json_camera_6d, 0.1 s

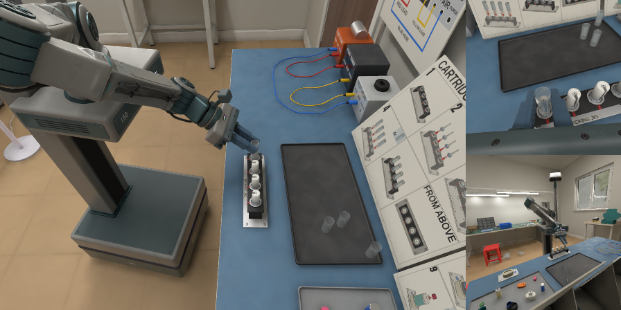R 52 -27 748, 80 50 32, -21 74 -63, 20. Base. Camera 652, -4 -65 -76
{"arm": {"position": [0.052, -0.027, 0.748], "rotation": [0.553, -0.441, -0.706, -0.215, 0.744, -0.633], "gripper": 0.020}, "base": [0.000, 0.000, 0.000]}

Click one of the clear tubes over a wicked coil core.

{"arm": {"position": [0.053, -0.017, 0.759], "rotation": [0.552, -0.441, -0.708, -0.216, 0.744, -0.632], "gripper": 0.000}, "base": [0.000, 0.000, 0.000]}
